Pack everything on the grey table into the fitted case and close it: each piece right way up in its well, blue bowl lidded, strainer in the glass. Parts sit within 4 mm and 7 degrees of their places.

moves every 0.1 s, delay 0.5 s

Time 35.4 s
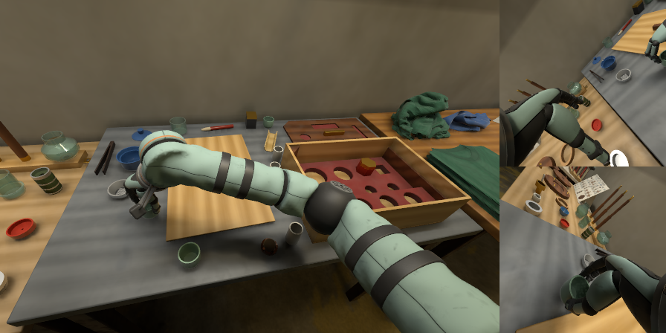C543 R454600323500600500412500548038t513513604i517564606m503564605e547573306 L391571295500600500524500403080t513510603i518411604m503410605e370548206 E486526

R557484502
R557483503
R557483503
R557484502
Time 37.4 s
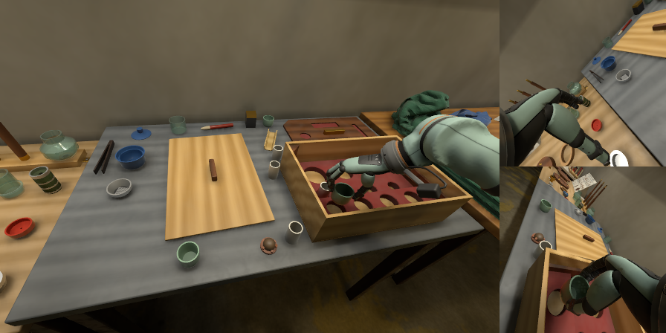C543 R562592329499600500412500548038t512513604i517564606m503564605e629556263 L391570295500600500524500403080t513510603i518411604m503410605e369547206 E486526

hold
hold
hold
hold
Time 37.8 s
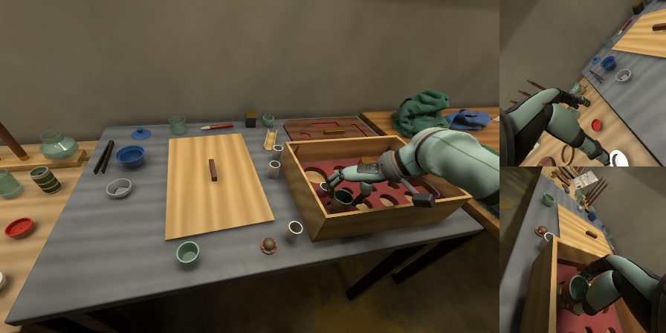C543 R563595329500600500412500548038t512513604i517564606m503564605e629558263 L391570295500600500524500403080t513510603i518411604m503410605e369547206 E486526

R500498498
hold
R500498499
hold
R500500499499500501500
R500503500498500502500
R500505501499500502500
R500505500
R500505499
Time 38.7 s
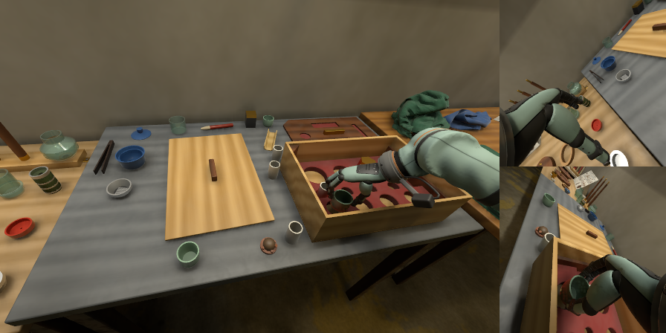C543 R563595329500600500412500548038t512513604i517564606m503564605e629558263 L391570295500600500524500403080t513510603i518411604m503410605e369547206 E486526

R500506498
R501508498
R501509499
R500506499
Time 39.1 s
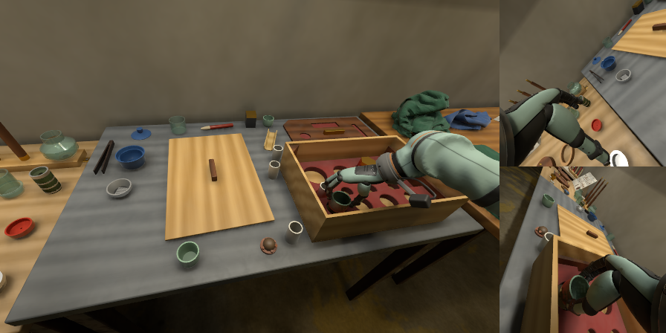C543 R562597329498600498412499548038t512513604i517564606m503564605e629560263 L391570295500600500524500403080t513510603i518411604m503410605e369547206 E486526

R500501499
hold
hold
Rt501507499i500495499m500497499
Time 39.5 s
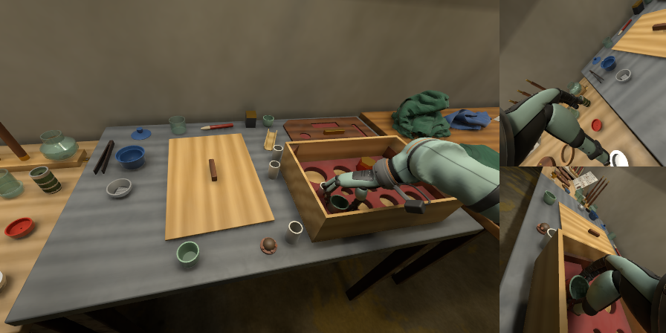C543 R562602329498600498412499548038t512513604i517564606m503564605e629563263 L391570295500600500524500403080t513510603i518411604m503410605e369547206 E486526

Rt501500500i500499500m500499500
Rt500499500i500501500m500501500
Rt500499500i500502500m500502500
Rt500499500i500503500m500503500
Rt500498500i500503500m500503500
Rt500495500i500506500m500506500
Rt500497500
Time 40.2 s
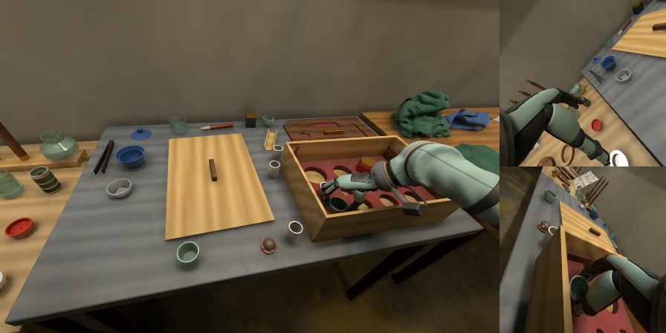C543 R562602329498600498412499548043t512511604i518566606m503566605e629563263 L391570295500600500524500403080t513510603i518411604m503410605e369547206 E486526

Ri500503500m500503500
hold
R500493499t500499500i500501500m500501500
R500482499
R498472497m500501500
R495464495500499500500
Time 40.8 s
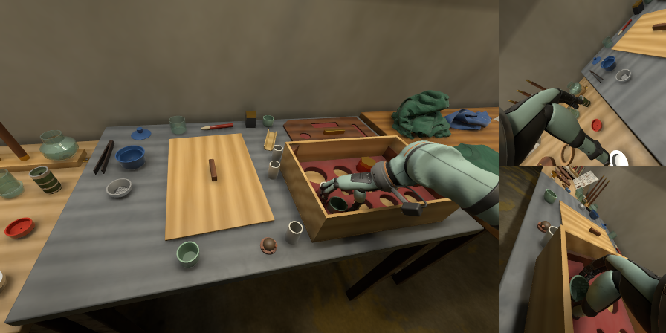C543 R562602329498600498412499548052t512507605i518571606m503571605e629563263 L391570295500600500524500403080t513510603i518411604m503410605e369547206 E486526

R487464491500497499500e496483509
R476471485500495499500e495488511
R466481480501494500500t500504500i500497500m500496500
R458491475500493501500t501504500i500498500m500498500
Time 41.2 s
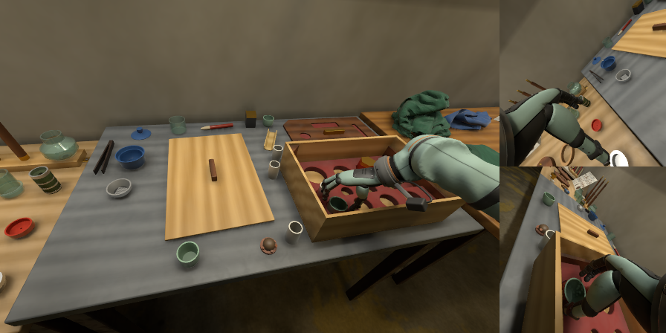C543 R562595329498600498412499548053t512506605i518572606m503572605e629559263 L391570295500600500524500403080t513510603i518411604m503410605e369547206 E486526

R458499475500492500500t500502500i500499500m500498500
R464506478500493500500t500502500i500499500m500499500
R473514483500495501500t500507499i500496499m500497499
R484524489500497501500t500501500i500500499m500499500
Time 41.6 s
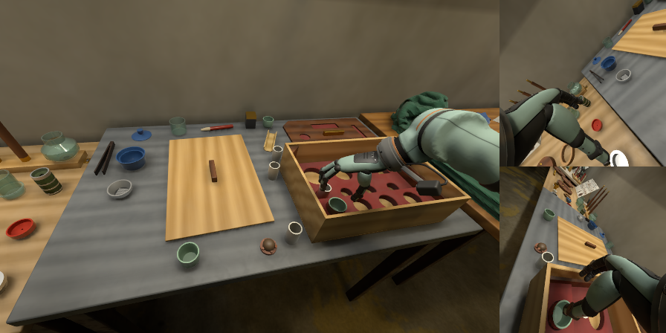C543 R552584323499600499409500542052t512507605i518572606m503571605e627552268 L391570295500600500524500403080t513510603i518411604m503410605e369548206 E486526

R493527494501498501500i500499500
R498523497t500497500i500501500
R500514499
R500505499
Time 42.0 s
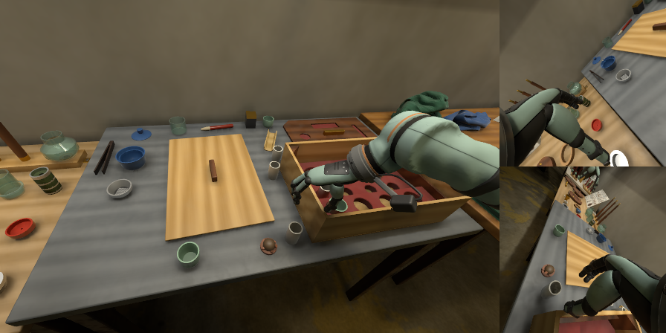C543 R536587314500600499406501533045t513511604i518569605m503569605e622556276 L391570295500600500524500403080t513510603i518411604m503410605e369548206 E486526

R500500499
R500499499500500499500
hold
R501498499
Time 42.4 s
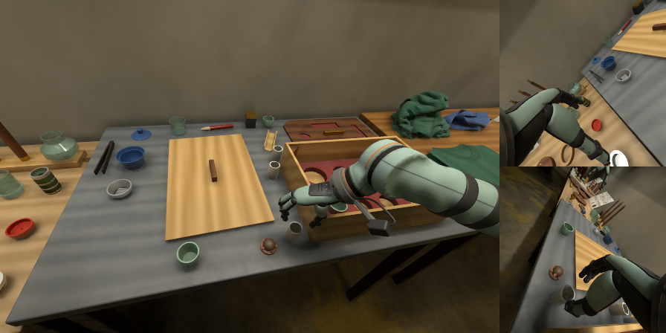C543 R534597313499600500405500532046t512510604i518569605m503569605e622563275 L391570295500600500524500403080t513510603i518411604m503410605e369548206 E486526

R501503499t500502500i500499500
R501512500t500506500i500497500m500498499e498514499
R501516500501500501500t500503500i500498500m500497500
R501516500t500503500i500498500m500499500
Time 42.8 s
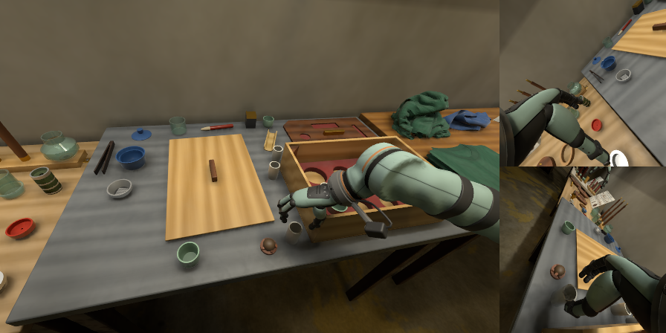C543 R534597313500600499405501532046t512510604i518569605m503569605e621563276 L391570295500600500524500403080t513510603i518411604m503410605e369548206 E486526

R500511499t501507499i500495500m500497500
R500504499t500501500i500499500m500499500
Rt500505500i500496500m500497500
Rt500497500i500501500m500499500
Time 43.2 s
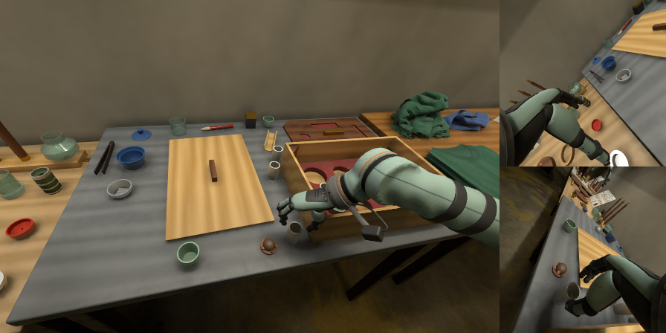C543 R534602313500600500405500532041t513514604i518567605m503567605e621568275 L391570295500600500524500403080t513510603i518411604m503410605e369548206 E486526

Rt500503500i500496500m500495500
Rt500503500i500496500m500495500
Rm500495500
Rt500503500i500496500m500495500
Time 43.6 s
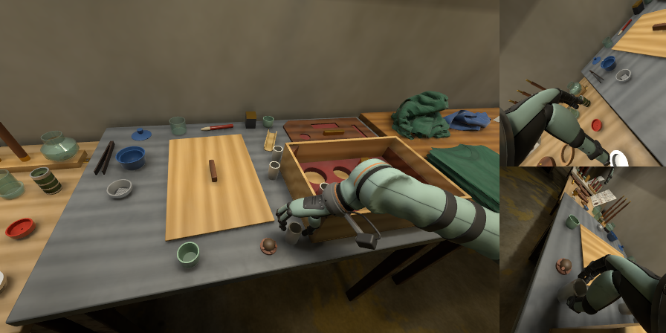C543 R534606313500600500405499532033t513518604i518563605m503564605e621570274 L391570295500600500524500403080t513510603i518411604m503410605e369548206 E486526

Rt500498500i500501500m500498500
Rt500504499i500498499
Rt501510498i500495499m500498499
hold
R500494499m500497499
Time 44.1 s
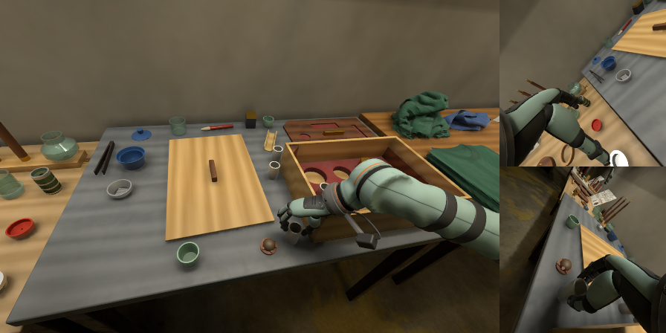C543 R534606313500600500405499532028t513519604i518560605m503559605e621570274 L391570295500600500524500403080t513510603i518411604m503410605e369548206 E486526

R500486499i500494499
R501475499t500509499m501496499
R501463499t500509498
R503455501t500510498i499494499
